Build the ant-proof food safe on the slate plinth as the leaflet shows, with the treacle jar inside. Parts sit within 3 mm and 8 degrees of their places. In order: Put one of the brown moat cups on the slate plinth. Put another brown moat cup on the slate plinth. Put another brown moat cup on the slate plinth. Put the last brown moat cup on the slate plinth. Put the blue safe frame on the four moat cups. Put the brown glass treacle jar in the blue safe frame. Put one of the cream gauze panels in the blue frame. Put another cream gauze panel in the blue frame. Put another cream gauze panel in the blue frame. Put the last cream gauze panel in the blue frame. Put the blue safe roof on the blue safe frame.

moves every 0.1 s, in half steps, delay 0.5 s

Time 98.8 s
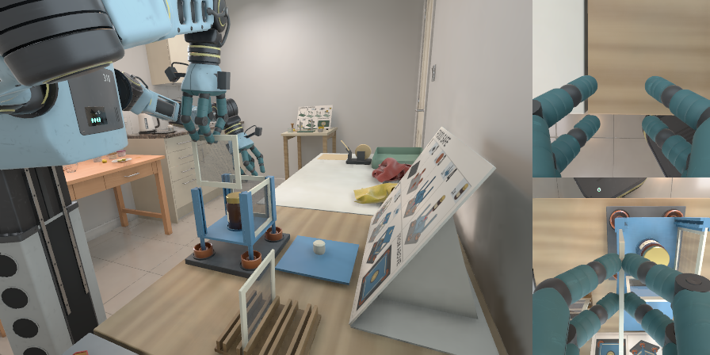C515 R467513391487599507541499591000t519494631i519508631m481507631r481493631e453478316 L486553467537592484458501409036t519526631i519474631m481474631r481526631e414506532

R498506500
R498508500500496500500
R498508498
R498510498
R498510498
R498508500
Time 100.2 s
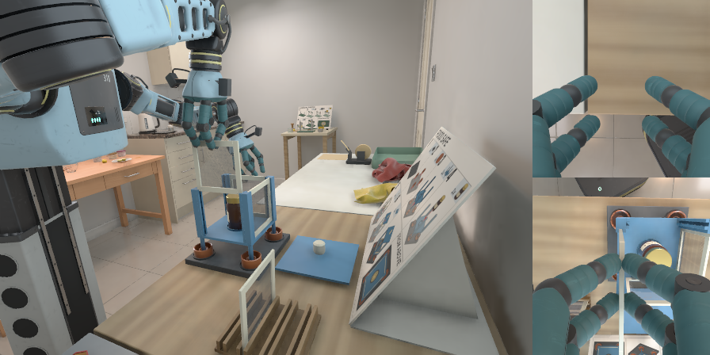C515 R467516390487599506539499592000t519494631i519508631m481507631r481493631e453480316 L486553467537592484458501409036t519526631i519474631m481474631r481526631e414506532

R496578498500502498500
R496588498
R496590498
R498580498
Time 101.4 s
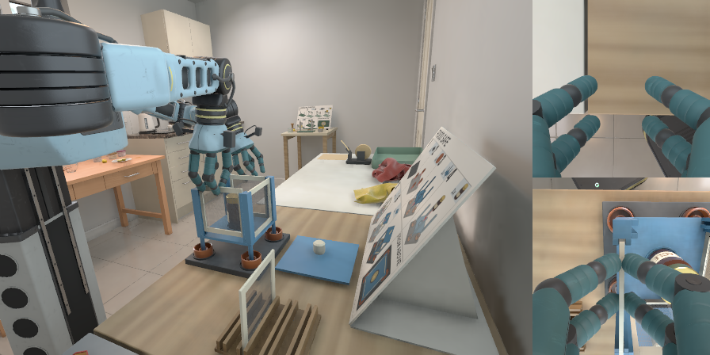C515 R467540390488599506540499592000t519494631i519508631m481507631r481493631e451490314 L486553467537592484458501409036t519526631i519474631m481474631r481526631e414506532

hold
R498498498t500508497i500487494m500487494r500512494
Rt500501500i500501500m500499500r500499500
Rt500498500i500502500m500502500r500498500
R498496498t500496500i500504500m500504500r500496500
R500484498500502500500t500490499i500509499m500509499r500491499e502488500
R502472496500504500500t500491499m500509499r500492500e500480494
R505466488500512500500t500494499i500505499m500506499r500495500e495482490
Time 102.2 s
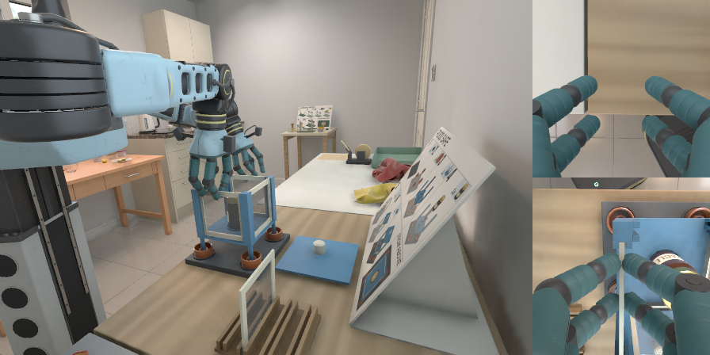C515 R467542390488599506540499592000t519493632i519508631m481507631r481492631e451491314 L486553467537592484458501409036t519526631i519474631m481474631r481526631e414506532

R511468477500520500500t500499500i500501500m500502500e489488485
R516474467500532500500e480490473
R521482459500540502500
R523490452500544502500
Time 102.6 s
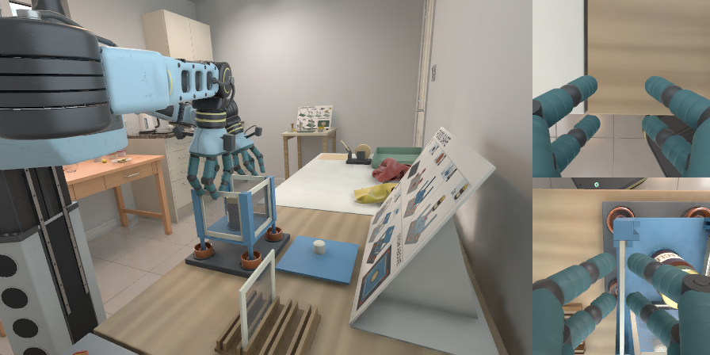C515 R467541390488599506541499591012t519486631i519514631m481514631r481486631e451491314 L486553467536592484458501409036t519526631i519474631m481474631r481526631e414506532

R527496450500546502500
R527500450500548502500
R527504450498548502500
R527508450498548500500
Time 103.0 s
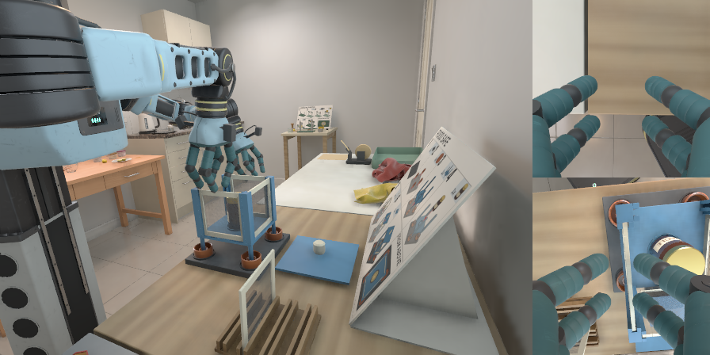C515 R469536386489599508552499586018t519483631i519517631m481517631r481483631e449488311 L486553467537592484458501409036t519526631i519474631m481474631r481526631e414506532

R527510450498548500500
R527512450498548500500
R525514450500548502500
R525516452500548502500
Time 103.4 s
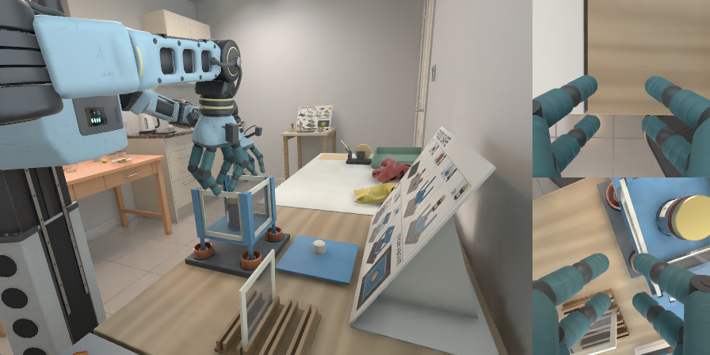C515 R474535379490599511572500569018t519483631i519517631m481517631r481483631e444488306 L486553467537592484458501409036t519526631i519474631m481474631r481526631e414506532

R525518450500548502500
R527518450498548500500
R527518450498548500500
R527520452498548500500
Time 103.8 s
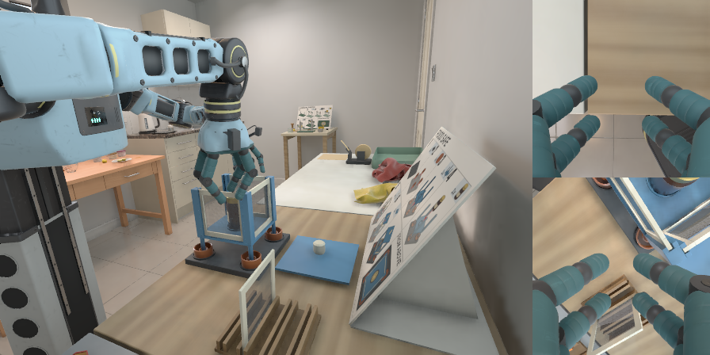C515 R479537371492599513588501547018t519483631i519517631m481517631r481483631e439488302 L486553467537592484458501409036t519526631i519474631m481474631r481526631e414506532

R525520452498548502500
R525522452500548502500
R527524450500548502500
R527526450498548500500e485496491
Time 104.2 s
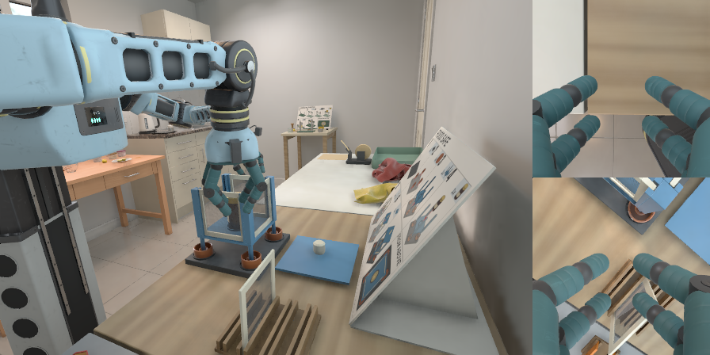C515 R483540363495599515598502522018t519483631i519517631m481517631r481483631e435488298 L486553467537592484458501409036t519526631i519474631m481474631r481526631e414506532

R527526450498548500500
R523526456498544500500
R520528461500538500500
R514526471500530500500
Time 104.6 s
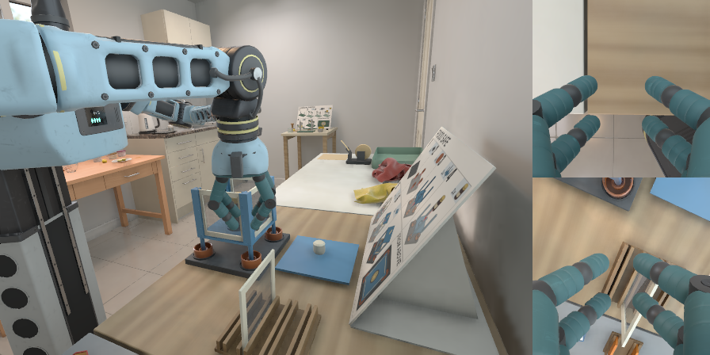C515 R488544355498599515600503495018t519483631i519517631m481517631r481483631e432489296 L486553467537592484458501409036t519526631i519474631m481474631r481526631e414506532

R509522479500520500500
R503514490
hold
hold
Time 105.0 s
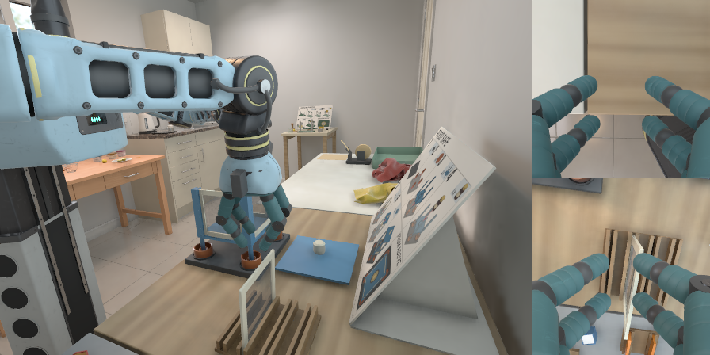C515 R493548347501599515595504469018t519483631i519517631m481517631r481483631e430489295 L486553467537592484458501409036t519526631i519474631m481474631r481526631e414506532

R498500500
hold
hold
R498516502t500505500i500495500m500495500r500504500
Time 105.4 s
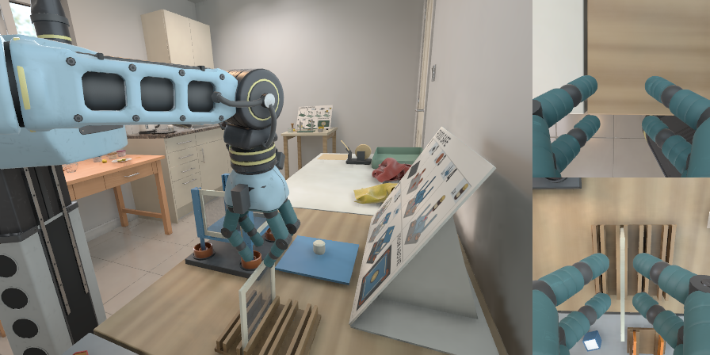C515 R495552344502599515591504458018t519483631i519517631m481517631r481483631e429490295 L486553467537592484458501409036t519526631i519474631m481474631r481526631e414506532

R498530502498500500500
R498532502t500505500m500495500r500504500
R500524500t500505500i500495500m500495500r500504500
Rt500505500i500495500m500495500r500504500
Rt500505500i500495500m500495500r500504500
Rt500505500i500495500m500494500r500504500
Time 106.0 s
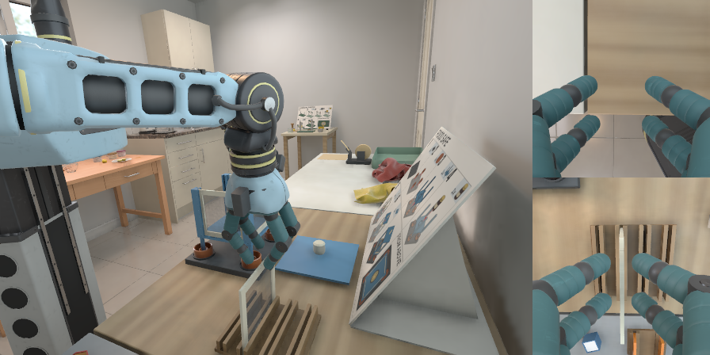C515 R495553344502599515591504458013t519486631i519515631m481515631r481485631e429490295 L486553467537592484458501409036t519526631i519474631m481474631r481526631e414506532

Rt500499500i500501500m500499500r500504500
Rt500499499m500500499r500502500
Rt500508496i500490495m500489495r500508496
Rt500514494i500480491m500480490r500516491
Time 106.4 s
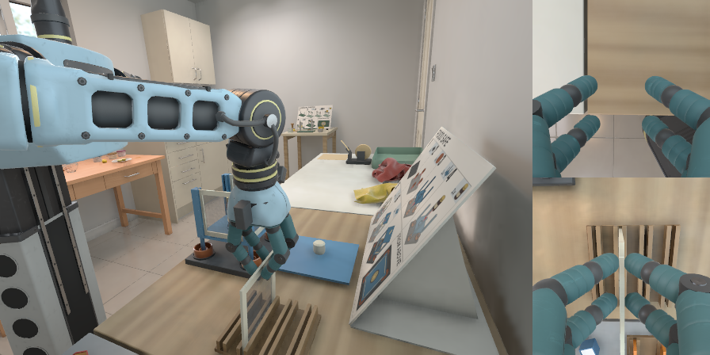C515 R495557344502599514591504458002t519491631i519510631m481510631r481489631e430491295 L486553467537592484458501409036t519526631i519474631m481474631r481526631e414506532

Rt500517492i500475487m500474486r500523487
hold
Rm500476486
hold
hold
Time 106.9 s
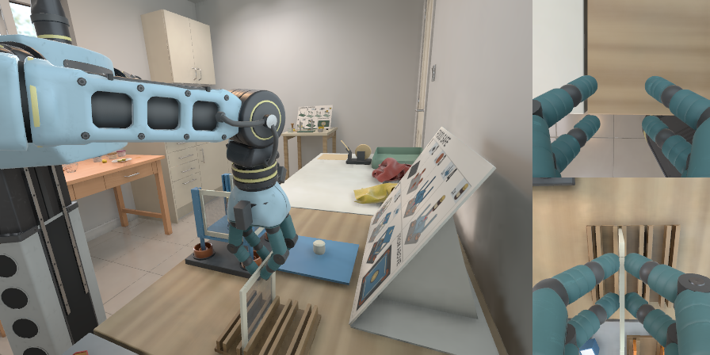C515 R495557344502599514591504458000t519493631i519509631m481508631r481492631e430491295 L486553467536592484458501409036t519526631i519474631m481474631r481526631e414506532

R498498502
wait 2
R498482500
R498462500
R496430500
R496404502
R493380510
R489370521500500500500
R481368541
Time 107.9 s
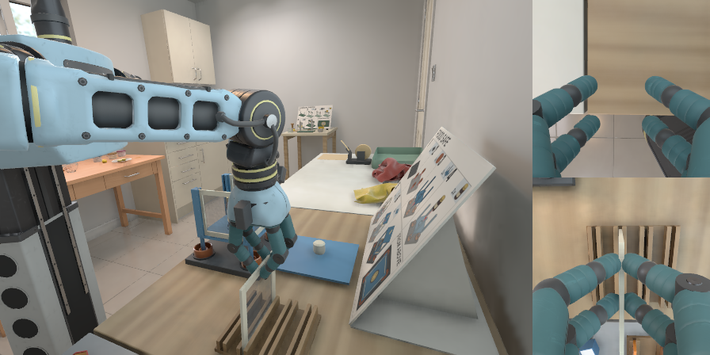C515 R495557344502599514591504458000t519493631i519507631m481507631r481493630e430491295 L486553467537592484458501409036t519526631i519474631m481474631r481526631e414506532

R472374562e527466514 Le502502500
R463388583500500498500
R456404601498498498500
R449422613
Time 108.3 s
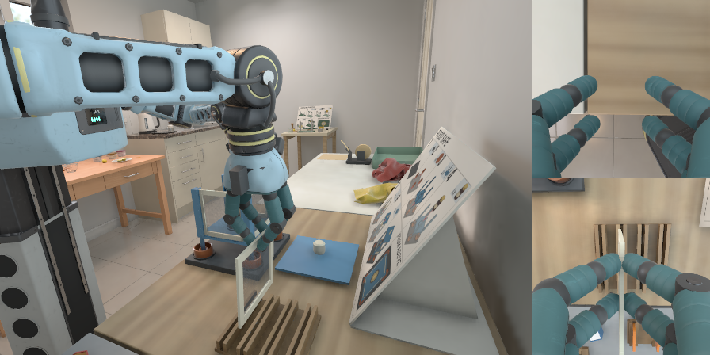C515 R495543344502599514591504458000t519493631i519508631m481507631r481493630e429488294 L486553467537592484458501409036t519526631i519474631m481474631r481526631e414506532

R448436622
R444450626500500498500
R442462630e564474564
R440472632500500498500e565472572
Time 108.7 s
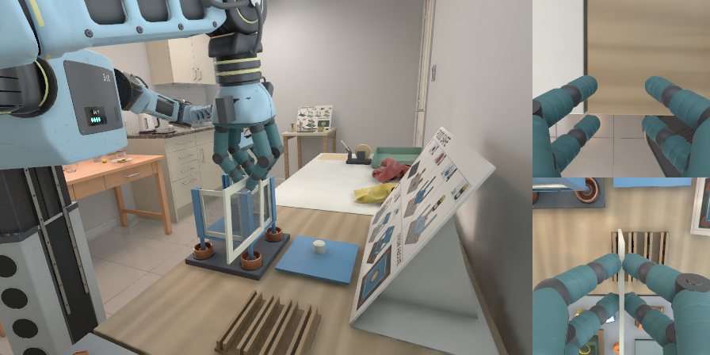C515 R491523353503599514591503458000t519493631i519508631m481507631r481493630e432483296 L486553467536592484458501409036t519526631i519474631m481474631r481526631e414506532

R440482634500498498500e565470584
R441492636500498498500
R442500634
R446512622502500498500
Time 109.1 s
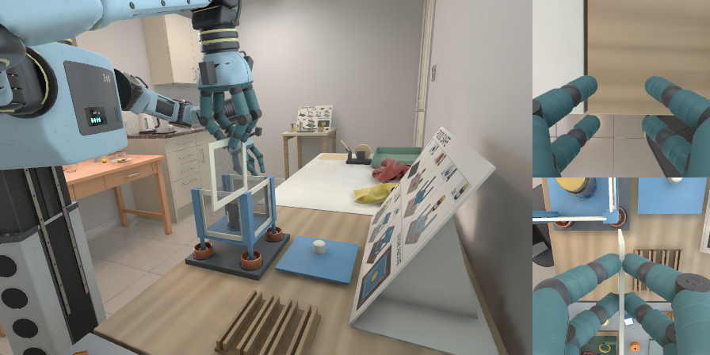C515 R483511372504599513591501459000t519494631i519508631m481507631r481493630e441479303 L486553467536592484458501409036t519526631i519474631m481474631r481526631e414506532

R453520605502500498500
R465526574
R477526546
R489520521
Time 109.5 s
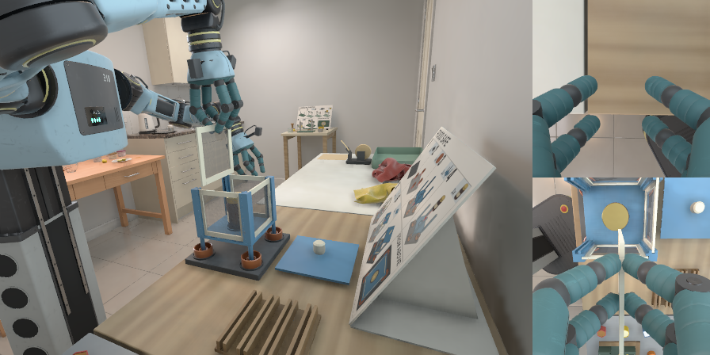C515 R474508393506599512591499459000t519494631i519508631m481507631r481493630e452474316 L486553467537592484458501409036t519526631i519474631m481474631r481526631e414506532

hold
Rt500516492i500476486r500521488
hold
hold
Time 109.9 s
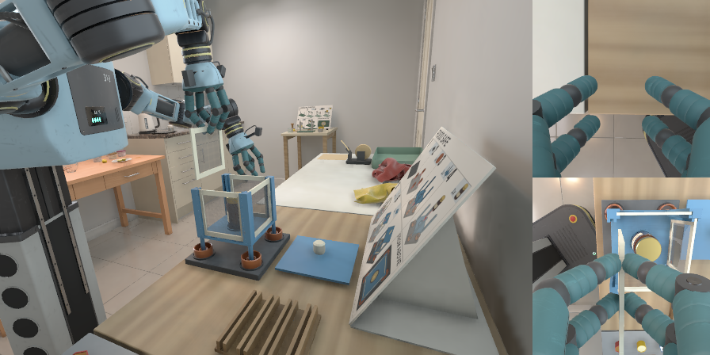C515 R467510411507599511591498459000t519494631i519508631m481507631r481493630e459473331 L486553468536592484458501409036t519526631i519474631m481474631r481526631e414506532

hold
hold
hold
R498500496
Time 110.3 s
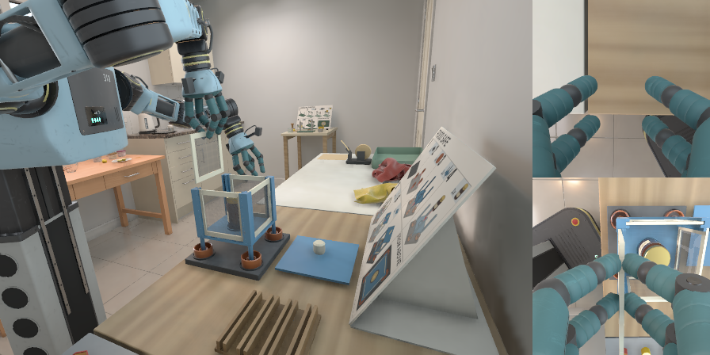C515 R466513414507599512591498459000t519494631i519508631m481507631r481493630e460473333 L486553467537592484458501409036t519526631i519474631m481474631r481526631e414506532

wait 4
R500502496
R502506496500498500500
R502510496
R500510498
R498510498
R498508498
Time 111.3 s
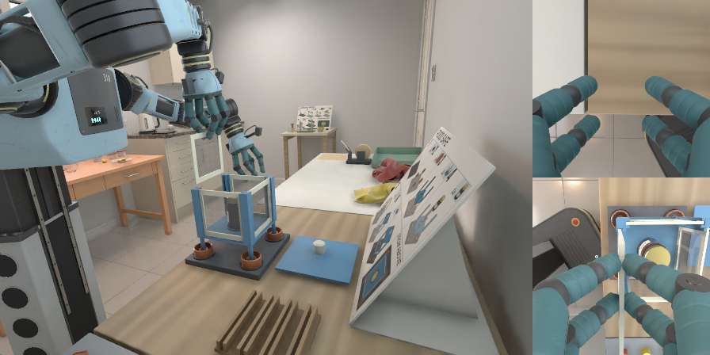C515 R466513414507599512591499459000t519494631i519508631m481507631r481493630e460474332 L486553467537592484458501409036t519526631i519474631m481474631r481526631e414506532

R498506498
hold
hold
hold
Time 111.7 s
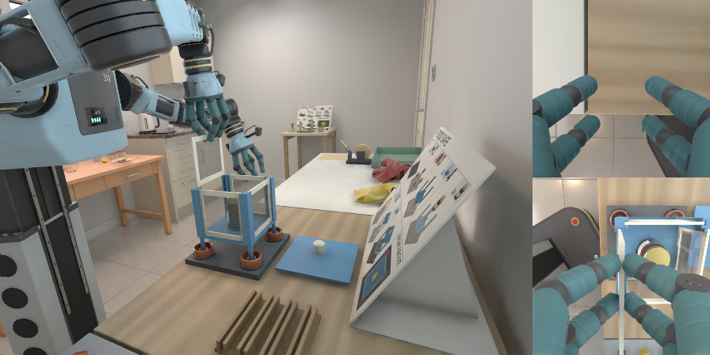C515 R466514414507599512592499460000t519494631i519508631m481507631r481493630e460474332 L486553467537592484458501409036t519526631i519474631m481474631r481526631e414506532

R498516498
R498536498
R496562498500500498500
R496580498e500528496
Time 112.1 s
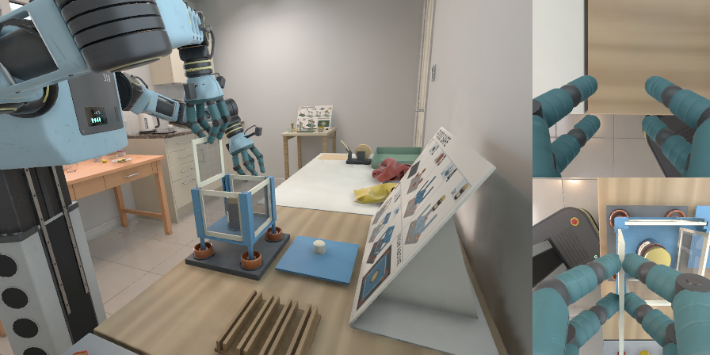C515 R466516414507599512592499460000t519494631i519508631m481507631r481493630e460475332 L486553467537592484458501409036t519526631i519474631m481474631r481526631e414506532

R496588500
R496590500500500498500
R498580500
R496568498
R498550498
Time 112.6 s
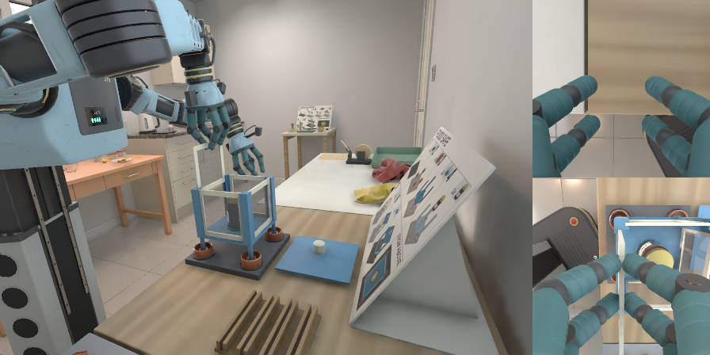C515 R466520414507599512592499460000t519494631i519508631m481507631r481493630e460477331 L486553467537592484458501409036t519526631i519474631m481474631r481526631e414506532

R496534498
R498518498r500520489
hold
hold
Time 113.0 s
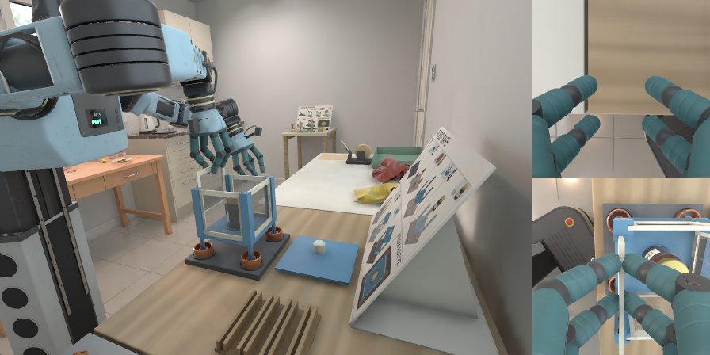C515 R466535414508599511592498460000t519494631i519508631m481507631r481493630e460483331 L486553467537592484458501409036t519526631i519474631m481474631r481526631e414506532

hold
hold
Rt500508496i500487494m500487494r500511495
R498498498t500501500i500499500m500501500r500500501
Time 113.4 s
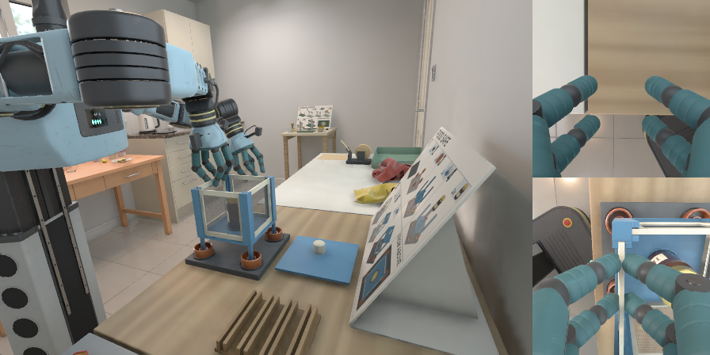C515 R466542414508599512592497460000t519494631i519508631m481507631r481493630e460486331 L486553467537592484458501409036t519526631i519474631m481474631r481526631e414506532

Rt500498500i500502500m500502500r500498500
R498496498t500496500i500504500m500504500r500496500
R502486498t500489499i500510499m500510499r500490499
R508472495500502498500t500477499i500522499m500522499r500477499
R529460486504508498500t500477500i500523500m500523500r500477500
R554454474506516496500
R584456463510522493500i500508500
